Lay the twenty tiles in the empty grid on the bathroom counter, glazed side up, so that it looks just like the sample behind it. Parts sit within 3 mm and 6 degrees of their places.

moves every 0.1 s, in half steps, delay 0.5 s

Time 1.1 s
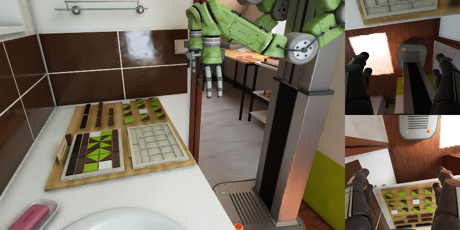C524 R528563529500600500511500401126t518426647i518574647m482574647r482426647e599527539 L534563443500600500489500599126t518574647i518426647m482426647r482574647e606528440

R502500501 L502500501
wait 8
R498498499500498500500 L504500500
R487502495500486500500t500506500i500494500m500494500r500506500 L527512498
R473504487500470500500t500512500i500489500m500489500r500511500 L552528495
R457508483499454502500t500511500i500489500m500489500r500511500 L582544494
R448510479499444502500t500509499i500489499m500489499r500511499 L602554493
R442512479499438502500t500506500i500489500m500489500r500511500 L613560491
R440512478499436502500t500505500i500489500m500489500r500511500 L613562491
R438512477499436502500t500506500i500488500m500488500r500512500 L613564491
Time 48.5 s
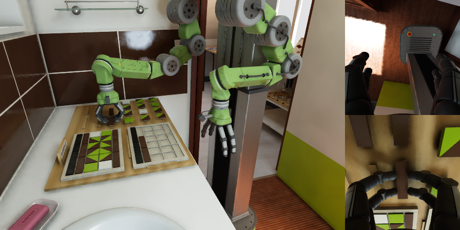C524 R429611475500600500597500526018t518482631i518516631m482516631r482483631e494555516 L544615433500600500458500591126t518574647i518426647m482426647r482574647e612548468

R503476497i500495498r500508496
R518468488499500502500
R538468474
R562472458499500504500
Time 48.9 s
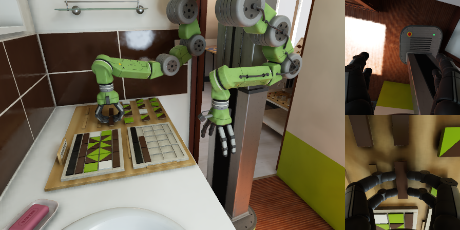C524 R429610475500600500597500525017t518482629i518515630m482516630r482483630e494555516 L544615433500600500458500591126t518574647i518426647m482426647r482574647e612548468

R581480444496500505500
R589490439496500505500
R590498437496500505500
R589506439496500505500
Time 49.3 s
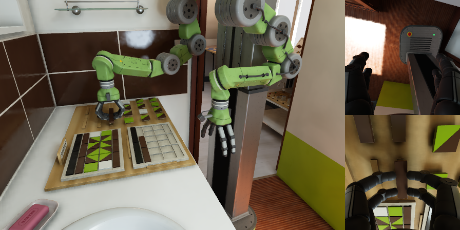C524 R433605473499600500597501525017t518482629i518515630m482515630r482483631e496553516 L543615433500600500458500591126t518574647i518426647m482426647r482574647e612548468

R586512442497500503500
R569522452497500503500
R548530465t500502500
R525522482
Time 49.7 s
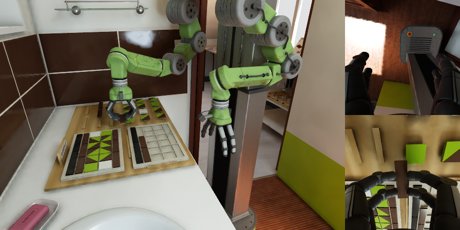C524 R450602460494600498597506525017t518482629i518515630m482515630r482483631e503555518 L544615433500600500458500591126t518574647i518426647m482426647r482574647e612548468

R509508495498500499500r500509495
hold
hold
R499506502
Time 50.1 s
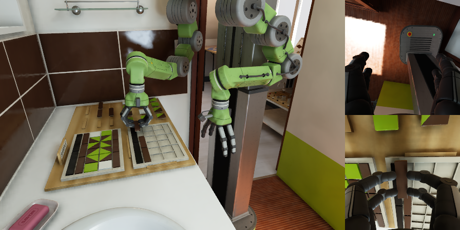C524 R465606450491600496596509525017t518482630i518515630m482515630r482483631e507559518 L544615433500600500458500591126t518574647i518426647m482426647r482574647e612548468

R501510503
R503512503
R503510503499500497500
R501506503504502489500
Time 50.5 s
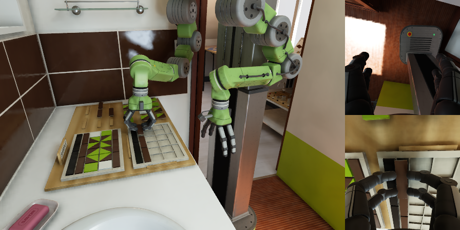C524 R466607449491600495596509525016t518482630i518515630m482515630r482483631e507559518 L544615433500600500458500591126t518574647i518426647m482426647r482574647e612548468

R498502499509500484500
R498500499507500488500
hold
R500500500
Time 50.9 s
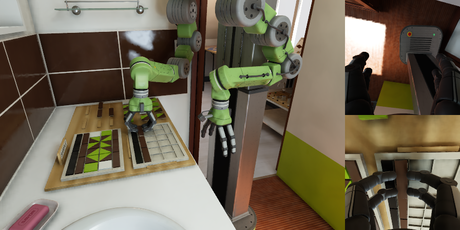C524 R466610450492600495596509525016t518482630i518515630m482515630r482483631e507560519 L544615433500600500458500591126t518574647i518426647m482426647r482574647e612548468

hold
Rt500501499i500496498m500495497r500507496
Ri500499500m500498500r500502499
Rt500499500i500501500m500501500r500499500
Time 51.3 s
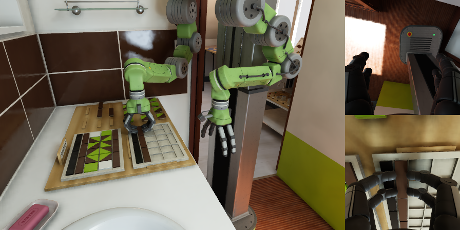C524 R466610450500600499597500524016t518482630i518515630m482515630r482483631e505559515 L543615433500600500458500591126t518574647i518426647m482426647r482574647e612548468

Rt500498500i500502500
Rt500497500i500503500m500503500r500497500
Rt500497500i500503500m500503500r500497500
R499498502t500495500i500506500m500507500r500494500
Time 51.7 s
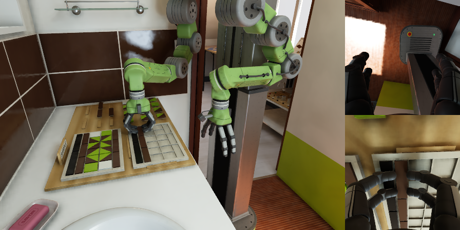C524 R466610450500600499597500524016t518482630i518515630m482515630r482483631e505559515 L544615433500600500458500591126t518574647i518426647m482426647r482574647e612548468

R499490502t500497500i500506500r500496500
R497480503
R483472517
R461468534
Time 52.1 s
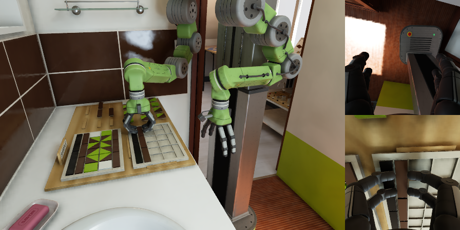C524 R466610449500600499597500524021t518480630i518517630m482517631r482481631e505559515 L544615433500600500458500591126t518574647i518426647m482426647r482574647e612548468

R435474554
R419482569e487478510 Le500502500
R409490576
R409496578
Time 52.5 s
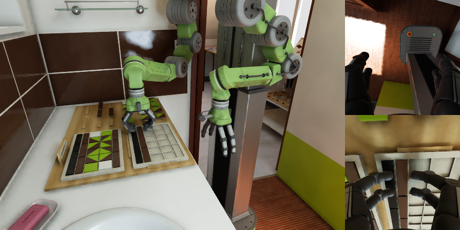C524 R465606451500600499597500525030t518476630i518523630m482523631r482477631e505557516 L544615433500600500458500591126t518574647i518426647m482426647r482574647e612548468

R407500577
R408500575
R407500577
R409502578
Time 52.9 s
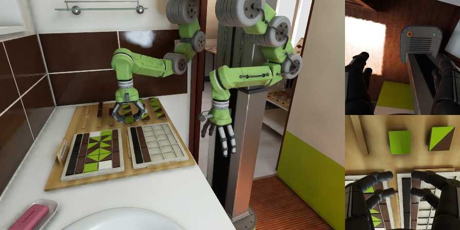C524 R452602462500600499597500524031t518476630i518523630m482523631r482477631e503554518 L544615433500600500458500591126t518574647i518426647m482426647r482574647e612548468

R409506578
R410514574
R427528559501498503500
R449538542
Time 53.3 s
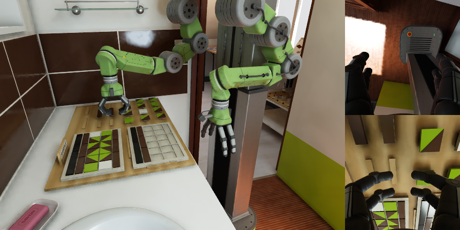C524 R432602478501600499597500525031t518476630i518523630m482523631r482477631e498552518 L543615433500600500458500591126t518574647i518426647m482426647r482574647e612548468

R474528522
hold
hold
hold
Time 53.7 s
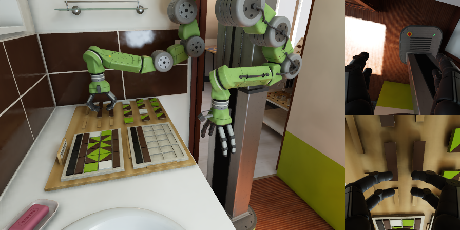C524 R412605495501600499597499525031t518476630i518523630m482523631r482477631e485551519 L543615433500600500458500591126t518574647i518426647m482426647r482574647e612548468

hold
hold
hold
R501498498
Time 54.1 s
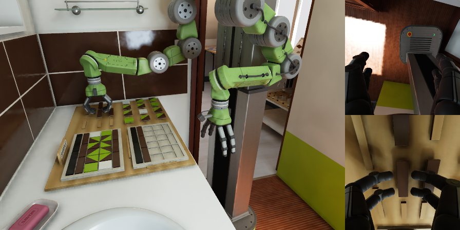C524 R409609498500600499597500525031t518476630i518523630m482523631r482477631e483552519 L543615433500600500458500591126t518574647i518426647m482426647r482574647e612548468

hold
hold
R502500501
hold
R502504501t500507500i500495500m500494500r500506500
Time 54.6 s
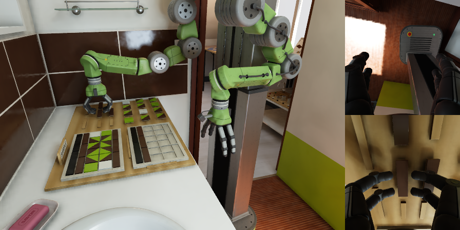C524 R409609498500600499597500525031t518476630i518523630m482523631r482477631e483552519 L543615433500600500458500591126t518574647i518426647m482426647r482574647e612548468

R499510502t500511500i500489500m500489500r500511500
R499510502t500502500i500498499m500497499r500503499
Rt500498500i500499500m500499500r500501500
Ri500498499m500498499r500502499
Rt500501499i500494499m500494498r500506498
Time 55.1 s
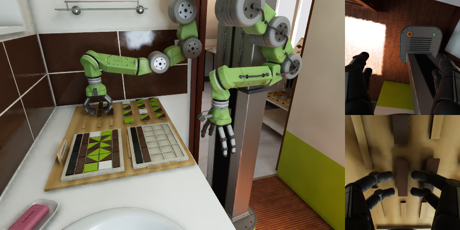C524 R409609498500600499597500525029t518478630i518522630m482522631r482478631e483553519 L543615433500600500458500591126t518574647i518426647m482426647r482574647e612548468

Rt500503499i500494498m500493498r500507498
Rm500494498r500506498
hold
Rt500502499i500495498m500494497r500507497
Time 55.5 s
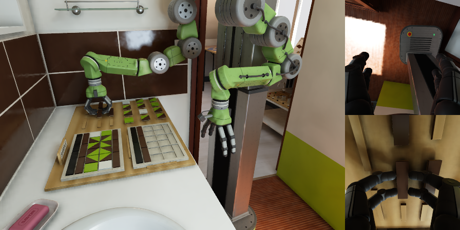C524 R409611498500600500597500525021t518481630i518518630m482517630r482482630e483553519 L543615433500600500458500591126t518574647i518426647m482426647r482574647e612548468

R500494500m500493497r500508497
R500482500
R510472491r500508496
R529466475
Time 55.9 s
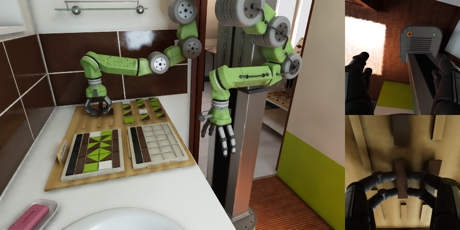C524 R409610498500600499597501525017t518482630i518515629m482516630r482483630e483553519 L543615433500600500458500591126t518574647i518426647m482426647r482574647e612548468

R555468455
R575476435
R589486424499500502500e557500497 Le500502500
R592492421
R595498419497500501500
